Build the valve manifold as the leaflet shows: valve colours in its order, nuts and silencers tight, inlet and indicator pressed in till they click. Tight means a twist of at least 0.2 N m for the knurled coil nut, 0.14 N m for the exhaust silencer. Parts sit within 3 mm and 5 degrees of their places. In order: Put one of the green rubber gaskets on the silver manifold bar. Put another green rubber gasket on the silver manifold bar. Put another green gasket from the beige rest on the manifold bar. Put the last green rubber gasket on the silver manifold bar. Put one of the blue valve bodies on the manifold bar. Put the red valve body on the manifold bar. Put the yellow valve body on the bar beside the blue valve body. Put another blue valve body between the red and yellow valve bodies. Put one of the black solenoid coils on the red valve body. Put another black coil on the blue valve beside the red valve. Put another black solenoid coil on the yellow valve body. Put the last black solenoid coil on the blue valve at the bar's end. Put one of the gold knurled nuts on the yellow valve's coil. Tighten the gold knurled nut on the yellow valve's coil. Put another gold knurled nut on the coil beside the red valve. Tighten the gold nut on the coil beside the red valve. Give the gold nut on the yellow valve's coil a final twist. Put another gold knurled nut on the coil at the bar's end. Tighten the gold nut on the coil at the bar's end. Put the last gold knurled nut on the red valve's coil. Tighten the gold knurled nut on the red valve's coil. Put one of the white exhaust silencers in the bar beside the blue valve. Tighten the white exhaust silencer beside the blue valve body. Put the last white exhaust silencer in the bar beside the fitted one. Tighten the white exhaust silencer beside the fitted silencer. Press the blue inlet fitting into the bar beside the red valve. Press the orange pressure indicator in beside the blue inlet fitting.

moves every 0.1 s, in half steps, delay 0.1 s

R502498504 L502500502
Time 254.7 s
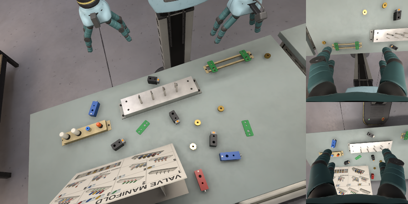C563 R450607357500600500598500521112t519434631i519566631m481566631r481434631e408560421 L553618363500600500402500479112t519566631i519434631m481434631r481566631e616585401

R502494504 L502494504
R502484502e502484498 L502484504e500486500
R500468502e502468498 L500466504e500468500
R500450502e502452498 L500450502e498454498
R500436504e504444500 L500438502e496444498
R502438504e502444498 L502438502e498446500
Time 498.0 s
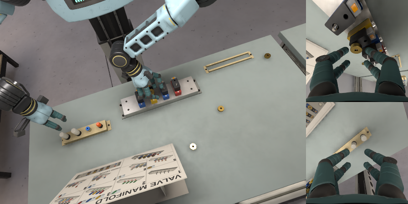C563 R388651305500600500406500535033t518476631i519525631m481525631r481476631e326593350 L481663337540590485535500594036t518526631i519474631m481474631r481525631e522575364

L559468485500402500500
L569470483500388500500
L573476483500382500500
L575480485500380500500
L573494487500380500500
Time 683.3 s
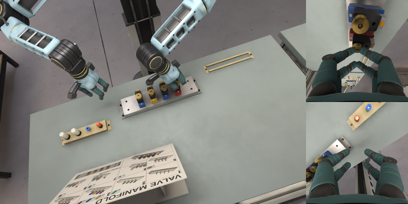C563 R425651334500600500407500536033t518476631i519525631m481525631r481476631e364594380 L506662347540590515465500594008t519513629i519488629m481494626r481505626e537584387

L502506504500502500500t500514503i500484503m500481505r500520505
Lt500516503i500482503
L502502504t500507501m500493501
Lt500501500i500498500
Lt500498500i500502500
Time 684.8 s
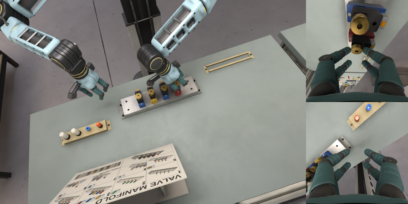C563 R425651334500600500407500536033t518476631i519525631m481525631r481476631e364594380 L507664348541590515465500594022t518519631i519480631m481481631r481518631e537584387

Lt500489494i500519491m500516492r500484492
Lt500479489i500533481m500528483r500473483
Lt500475486i500538476m500531479r500470479
Lt500476488i500537478m500523485r500478485
Lt500474487i500538477m500524484r500477485
hold
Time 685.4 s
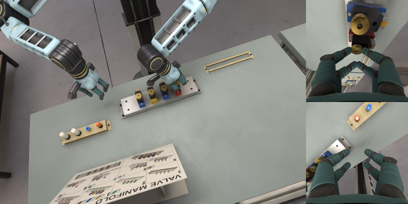C563 R425651334500600500407500536033t518476631i519525631m481525631r481476631e364594380 L507664348541590515465500594018t518517630i519482631m481495626r481505626e537584387

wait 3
L502496502
hold
hold
L502496500500528500500
L502496498500552500500
L502496498500550500500
hold
hold
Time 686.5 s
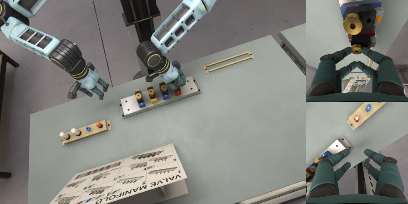C563 R425651334500600500407500536033t518476631i519525631m481525631r481476631e364594380 L507664347544590506486500599018t519516630i519482631m481495626r481505626e538583387

hold
hold
L500496498498526500500
L500496496498548500500
L500496498500546500500
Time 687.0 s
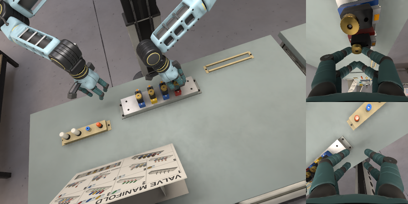C563 R425651334500600500407500536033t518476631i519525631m481525631r481476631e364594380 L507664347544590503492500600018t519517630i519482631m481495626r481505626e538582387

hold
L500498500500510502500t499475488i500539475
hold
hold
L502498502500500500500
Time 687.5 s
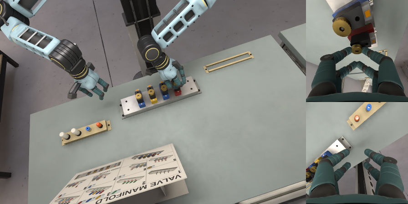C563 R425651334500600500407500536033t518476631i519525631m481525631r481476631e364594380 L507664346544590494512500599018t519517630i519482631m481495626r481505626e540580387

hold
hold
hold
Lt499479490i500534480m500520487r500479487
L500496502500498502500t500491497i500516494m500509496r500491496
L500496502500496502500t500501500i500499500m500499500r500501500
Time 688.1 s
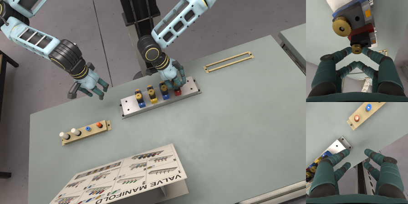C563 R425651334500600500407500536033t518476631i519525631m481525631r481476631e364594380 L507664346544590495512500599018t519517630i519482631m481495626r481505626e540580387

Lt500503500i500497500m500497500r500503500
L500498502t500504500i500495500m500496500r500504500
Lt499507500i500493499m500488502r500512502
Lt499508501i500495500m500486504r500514504
Lt499503501m500487504r500513504
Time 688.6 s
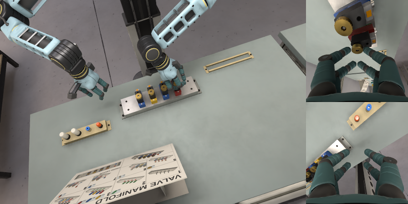C563 R425651334500600500407500536033t518476631i519525631m481525631r481476631e364594380 L507663346544590496510500600029t519523630i519477631m481489627r481511627e540580387

Lm500491502r500509502
Lt500499500r500506501
Lm500497501
hold
L502500504m500498500
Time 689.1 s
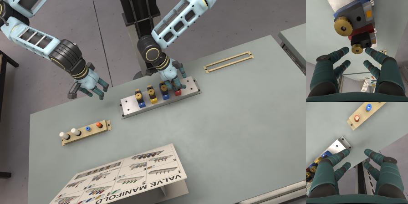C563 R425651334500600500407500536033t518476631i519525631m481525631r481476631e364594380 L507663346544590496510500600035t518526631i519474631m481474631r481525631e540580387

Lm500499500
hold
L502500502
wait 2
R488504491504514498500t500498500i500501500m500501500r500498501 L510488508500494502500
R471514473510532496500 L523474513498486504500
R444526448520560489500t500499500r500498500 L553460528498470510500
R425536427525582483500i500501500 L582452540499454516500
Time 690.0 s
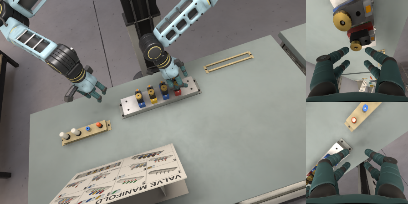C563 R422652332502600504411500545035t518474631i519525631m481525631r481475631e363594380 L509661347542591497505501600035t518526631i519474631m481474631r481525631e542579387

R408544414527598475500 L610452553499438524500
R402548410525604469500 L627456560495428526500
R398548410519606467500 L635468568493424526500
R400546416513602467500 L637478572491422526500
R417540434507584472500 L639486574487422525500
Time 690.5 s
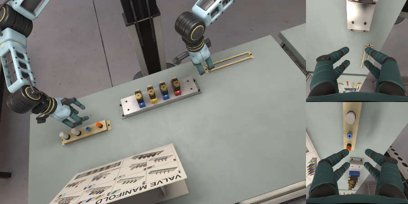C563 R403662313530595513463499593036t518474631i519526631m481526631r481474631e365596379 L532653358524597509460502592035t518526631i519474631m481474631r481526631e570573400

R438528451501564478500 L641490574485422523500
R465516474499538488500 L639490574483424521500
R485506489498518496500 L633492572483428519500
L609494559485440513500
L580496544488454509500
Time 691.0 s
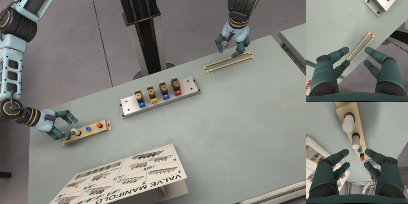C563 R393667304544590501498499600036t518474631i519526631m481526631r481474631e367599378 L560650373503600504418501557035t518526631i519474631m481474631r481526631e593574432

L545498526492474504500
hold
hold
hold
hold
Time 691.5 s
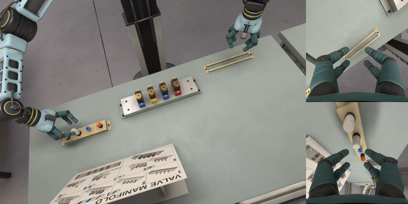C563 R393667304544590501498500600036t518474631i519526631m481526631r481474631e367600378 L568650377500600499410500543035t518526631i519474631m481474631r481526631e597575446

R500498504
hold
R502502502
R508506502
R510516502
R508528502
R504532502
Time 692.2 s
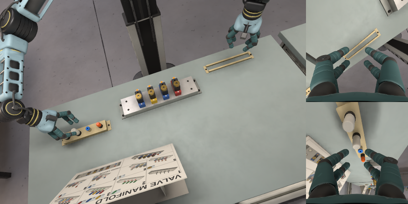C563 R394668304544590501498500600036t518474631i519526631m481526631r481474631e368600378 L568650377500600500410500543035t518526631i519474631m481474631r481526631e597575446

R502526502
R500516502
hold
hold
hold
